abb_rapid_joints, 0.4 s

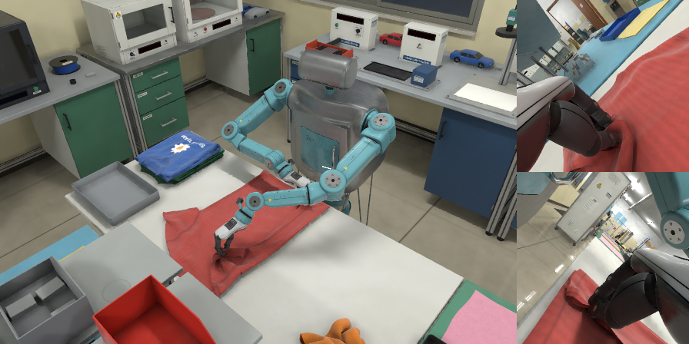R joints 56 34 -86 125 52 -31 -4, 291 68 30, 0 42 -91, 0 91 42, 0, tips 14 36 124, 21 45 124, 6 47 125. L joints 77 2 -73 49 24 -48 53, 730 17 44, 25 -4 -97, -96 13 -26, 0, tips 16 -35 124, 21 -50 126, 5 -49 126. Torso joints 250. Base. Camera 1373 894 1204, -56 -57 -60, -70 72 -4
T_ROB_R: MoveAbsJ [56.4,34.2,-85.5,125.1,52.1,-31.5,-3.5], vmax, fine, tool0;
T_ROB_R: g_MoveTo 0.0;
T_ROB_R: Set_thumb [14.1,35.9,123.9];
T_ROB_R: Set_index [21.1,45.5,124.0];
T_ROB_R: Set_middle [6.0,47.0,125.2];
T_ROB_L: MoveAbsJ [77.2,2.4,-73.1,48.8,23.7,-47.5,53.0], vmax, fine, tool0;
T_ROB_L: g_MoveTo 0.0;
T_ROB_L: Set_thumb [15.8,-34.6,124.4];
T_ROB_L: Set_index [20.9,-50.5,125.6];
T_ROB_L: Set_middle [5.1,-48.7,126.3];
Set_torso [249.9];
Set_base [0.0,0.0,0.0];

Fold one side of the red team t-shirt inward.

T_ROB_R: MoveAbsJ [56.4,34.2,-85.5,125.1,52.1,-31.4,-3.6], vmax, fine, tool0;
T_ROB_R: Set_thumb [17.1,54.9,116.9];
T_ROB_R: Set_index [20.1,37.5,120.0];
T_ROB_R: Set_middle [5.0,43.9,122.2];
T_ROB_L: MoveAbsJ [77.2,1.8,-73.1,47.9,23.6,-47.1,53.0], vmax, fine, tool0;
T_ROB_L: Set_thumb [17.8,-57.6,115.4];
T_ROB_L: Set_index [19.9,-37.5,119.6];
T_ROB_L: Set_middle [4.1,-43.7,122.3];
Set_base [0.1,0.0,0.0];
